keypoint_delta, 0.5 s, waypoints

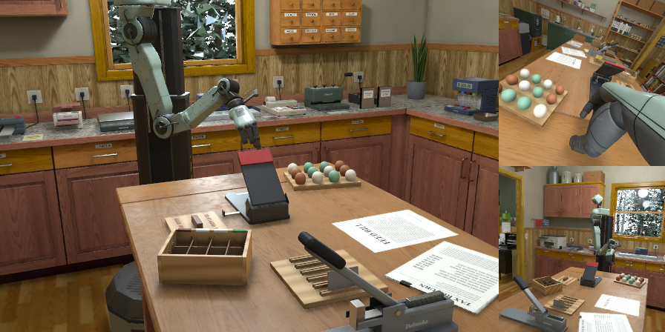R 19 444 1843, 30 95 3, 16 -1 -99, 26, tips 20 25 148, 20 87 150, 8 52 90, -13 48 80. Base. Camera 574, -1 27 96, 100 2 0

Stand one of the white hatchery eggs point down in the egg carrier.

R500500501501500495500500503t500500500i500500500m500501500r500501500 B546501541
